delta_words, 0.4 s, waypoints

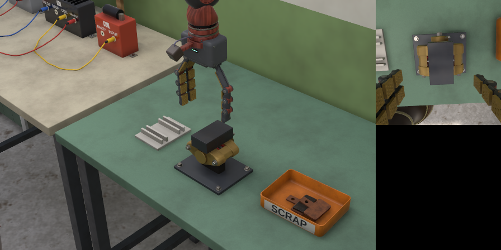R 9 720 1136, 0 100 0, 69 0 -72, 106. Camera 1752, -2 56 83, 100 4 0

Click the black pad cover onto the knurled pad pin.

R left 52 up 39 near 13 tipaway 0 open 25
